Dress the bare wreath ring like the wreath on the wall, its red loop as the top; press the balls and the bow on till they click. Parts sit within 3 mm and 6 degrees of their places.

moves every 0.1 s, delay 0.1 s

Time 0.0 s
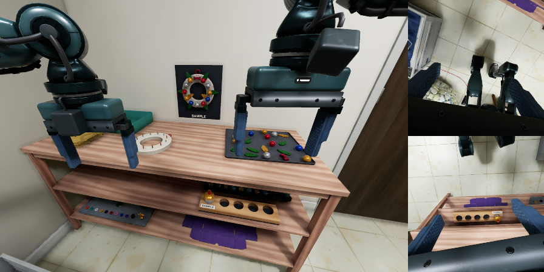C526 R534536302500600500400500502110e601494270 L453549309499600500600501498110e392508269 E501526

hold
R500497500 L500497500
R500491500e500491500 L500491500e500491500
R500482500e500482500 L500482500e500482500
R500476500e500477500 L500476500e500477500
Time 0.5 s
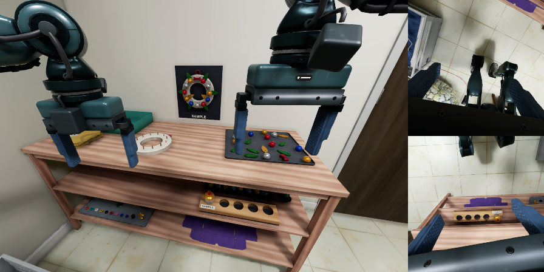C526 R534536301500600500400500502110e600495270 L453548309499600500600501498110e392509269 E501526

R500474500e499477500 L500474500e501477500
R500476500e499478500 L500476500e501478500
R500479500e500479500 L500478500e500479500
R500480500e500479500 L500480500e500479500
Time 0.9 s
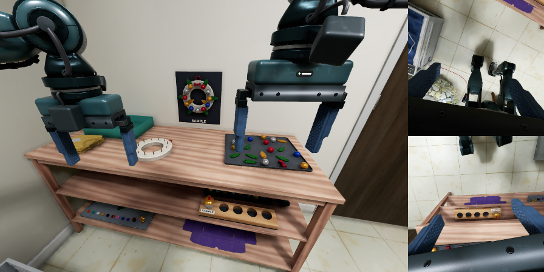C526 R534535302500600500400500502110e600495270 L453547309499600500600501498110e392508269 E501526

R500484500e501480501 L500484500e499480500
R500491500e501486501 L500492500e499487500
L500498500
hold
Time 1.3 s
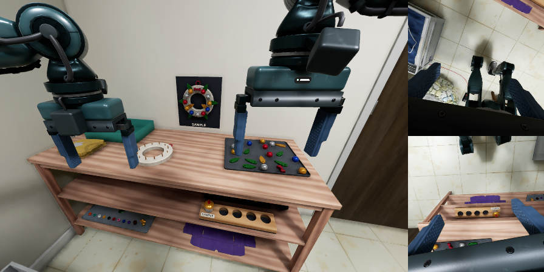C526 R534536302500600500400500502110e600494270 L453549309499600500600501498110e392508269 E501526

hold
hold
hold
R500500500 B503501502
B510503507
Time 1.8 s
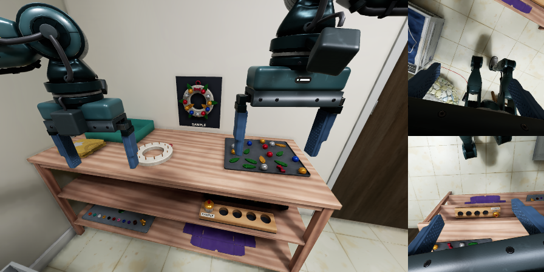C526 R534536302500600500400500502110e601494270 L453549309499600500600501498110e392508269 E501526

B520506513
B529509519
B538512525
B545514530
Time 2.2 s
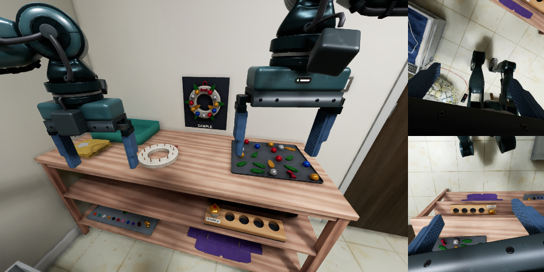C526 R534536302500600500400500502110e601494268 L453549309499600500600501498110e393508268 E501526

B551516534
B556519537
B561521541
B565522543
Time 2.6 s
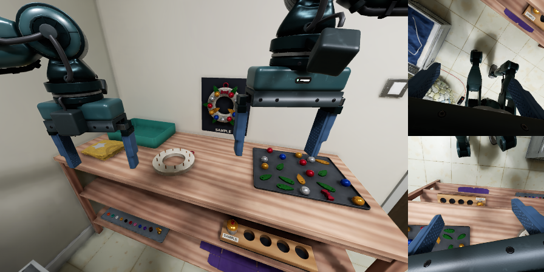C526 R534536302500600500400500502110e602494266 L453549309499600500600501498110e393508267 E501526

B567522545
B567522545
B567523545
B566522544
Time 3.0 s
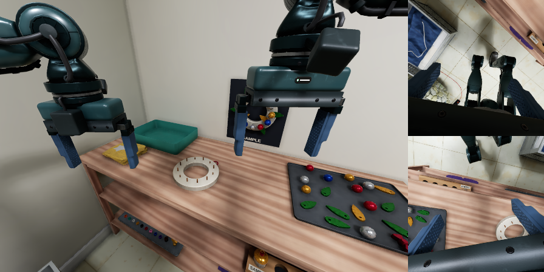C526 R534536302500600500400500502110e602494265 L453549309499600500600501498110e394508267 E501526

B564521543
B560520541
B555519537
B549516533
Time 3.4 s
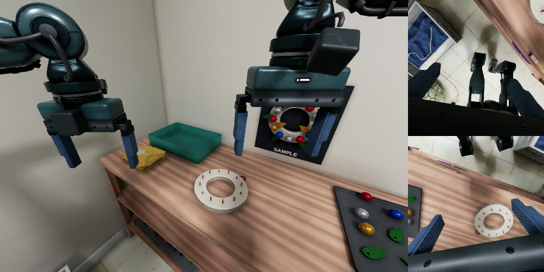C526 R534536301500600500400500502110e602494266 L453549309499600500600501498110e393508267 E501526

B542513528
B535511523
B526508518
B518506512
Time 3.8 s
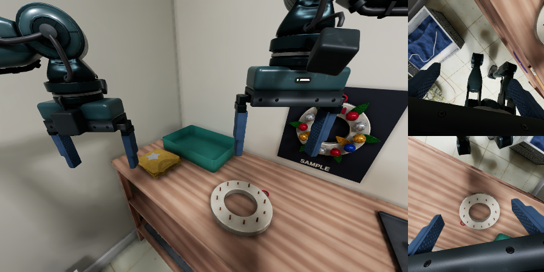C526 R534536301500600500400500502110e601494268 L453549309499600500600501498110e393508268 E501526

B509503506
hold
hold
hold
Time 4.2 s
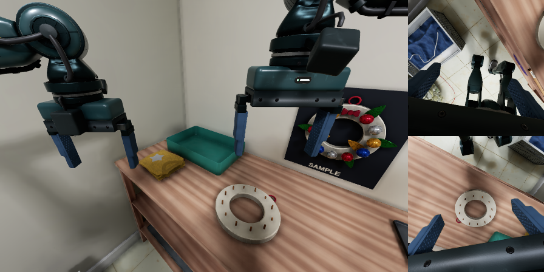C526 R534536302500600500400500502110e600494270 L453549309499600500600501498110e392508269 E501526

hold
hold
hold
hold
E489502
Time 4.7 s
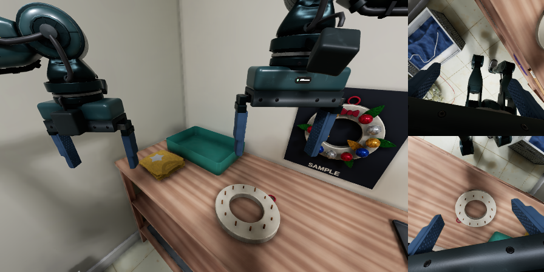C526 R534536302500600500400500502110e601494270 L453549309499600500600501498110e392508269 E501526

E464506
E429512
E396518
E374522
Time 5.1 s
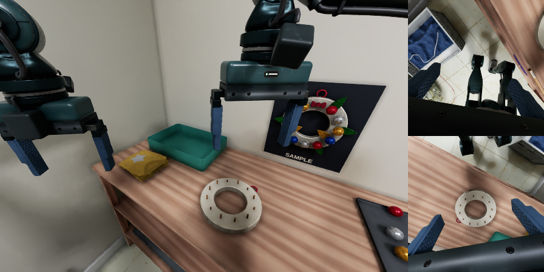C527 R525536305500600500401500490110e595494281 L443548303499600500600501510110e388507255 E494527

E366524
E374523
E398518
E433512
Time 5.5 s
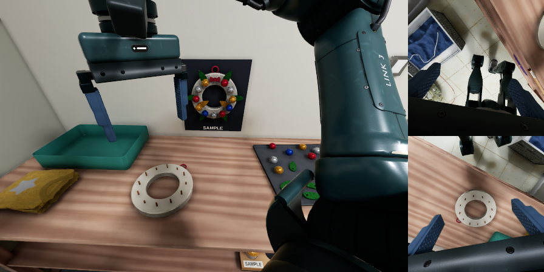C533 R477533303500600500423500436110e548491323 L411546256500600500577501564110e391505186 E460533

hold
hold
hold
hold
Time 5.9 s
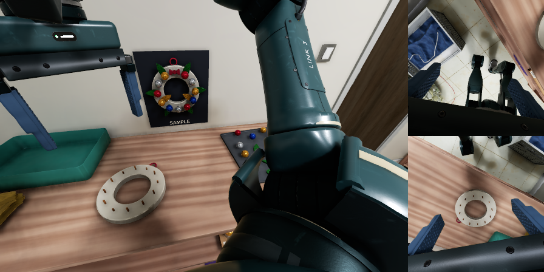C535 R464533298500600500435500424110e531490329 L407545240500600499565501576110e400504167 E450535

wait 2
R505504511500503500460
R511509522500506500460
R517513532500508500460
R520515537500510500460e528517514
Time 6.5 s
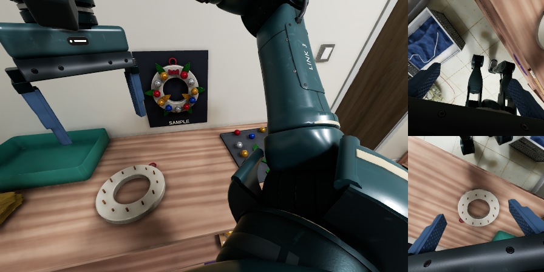C535 R466534302500600500432500426097e534493332 L407545240500600500565501576110e400504167 E450535

R522518542500511500460e532520513
R524519545500512500460e533523513
R526519546500512500500e533526512
R528519545500511500500e532527510
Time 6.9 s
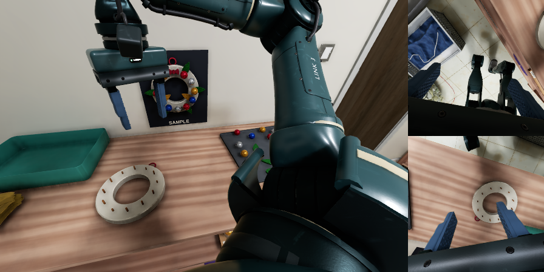C535 R475541319499600500422499438061e547501338 L407545240500600500565500576110e400504167 E450535

R529519544501511499500e531528508
R529520543501511499500e529528505
R530520542501511500500e529529503
R532519541500511500500e529530501
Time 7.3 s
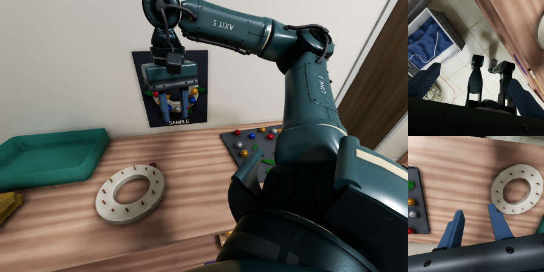C535 R487550337500600500413500451039e560513341 L407545240500600500565501576110e400504167 E450535

R534519540500512500500e527530499
R535520538500511499500e526530497
R537520536501511499500e524530495
R539520534501511500500e523530493
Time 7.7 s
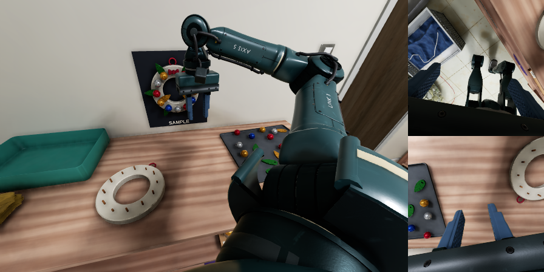C535 R501558354500600499406499466039e572526341 L407545240500600500565501576110e400504167 E450535

R540520533501511500500
R541520531500511500500
R543520529500511499500
R544520527500511499500
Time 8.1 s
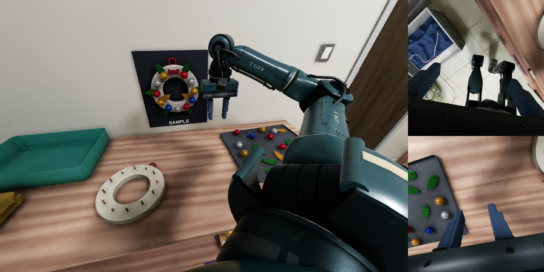C535 R518567368499600500402499482039e581539337 L407545240500600500565500576110e400504167 E450535

R545520526501512500500
R545519525501512500500e515519487
R546519523500511499500
R547519522500511499500
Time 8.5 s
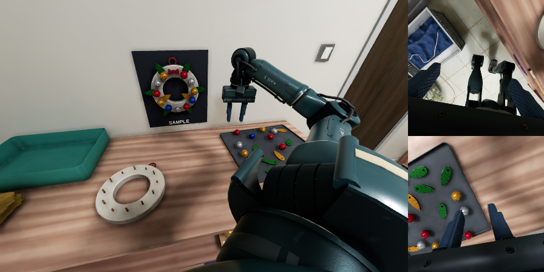C535 R537575379499600500400499499039e588550332 L407545240500600500565501576110e400504167 E450535

R547519521501511500500e513506487
R547519520501511500500e512501488
R543517518501510500500e509499491
R537514516501509500500
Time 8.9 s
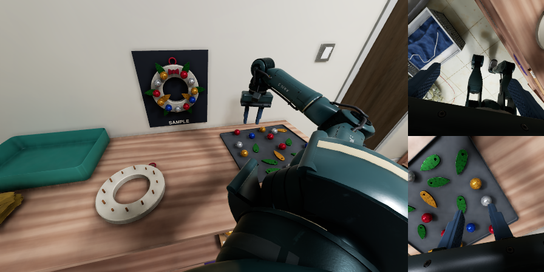C535 R557583388500600499401500515039e593553327 L407545240500600499565501576110e400504167 E450535

R528511512500507499500
R520507508500505499500
R510504504
hold
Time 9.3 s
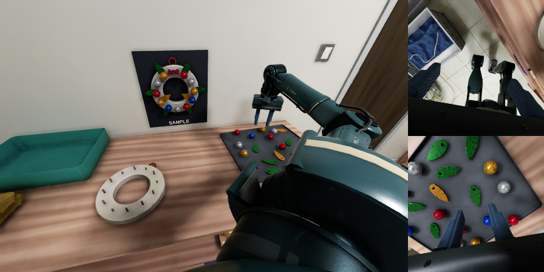C535 R570588393500600499403500526039e594553325 L407545240500600500565501576110e400504167 E450535

hold
hold
R500511500
R500523500
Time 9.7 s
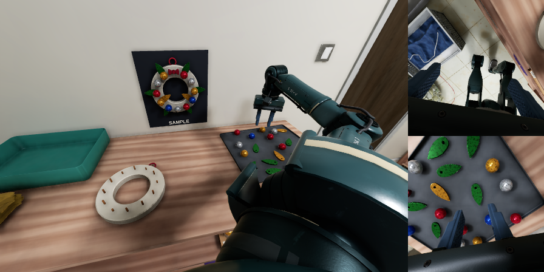C535 R571589393500600500404500526039e595553325 L407545240500600499565501576110e400504167 E450535

R500534499
R500539499e504507493
R500540498e503509494
R500537499
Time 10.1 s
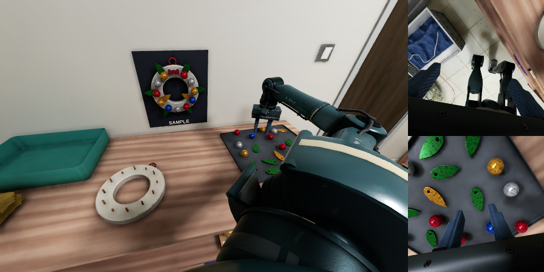C535 R571602393501600500404501526039e596554323 L407545240500600500565501576110e400504167 E450535

R500530499
R501521500
R500510500
hold
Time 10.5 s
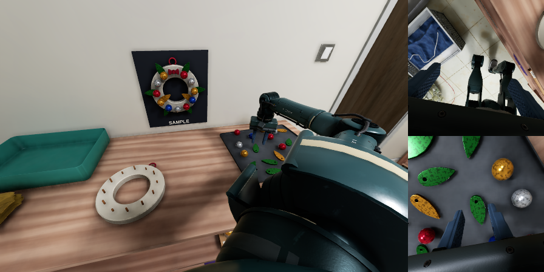C535 R571614392500600500403500526039e596555322 L407545240500600499565501576110e400504167 E450535

hold
hold
R500518499
R500533499501500500500
